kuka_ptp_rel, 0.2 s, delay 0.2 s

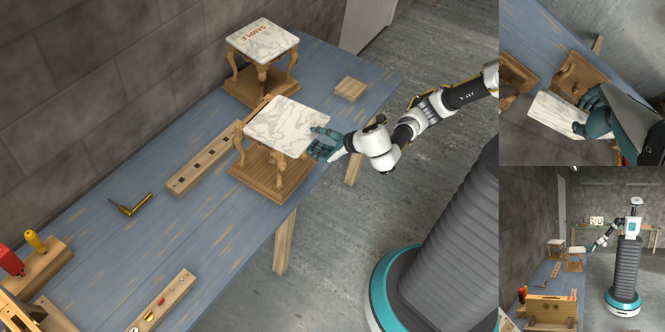R joints -6 34 112 -14 -99 -99, 331 -547 257, 21 -97 -9, -2 9 -100, 34, tips 15 23 124, 21 72 125, 4 72 125, -12 72 121, -27 74 109. Torso joints 457. Base. Camera 1077 6 1268, -40 -46 -79, -75 66 0

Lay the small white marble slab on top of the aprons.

PTP_REL {A1 0.35, A2 -0.15, A3 -0.18, A4 0.04, A5 -0.35, A6 -0.21}
GRIP(28.7)
SET_thumb({thumb_x 0.0, thumb_y 0.4, thumb_z -1.2})
SET_index({index_x 0.0, index_y 1.2, index_z 0.0})
SET_middle({middle_x 0.0, middle_y 1.6, middle_z 0.0})
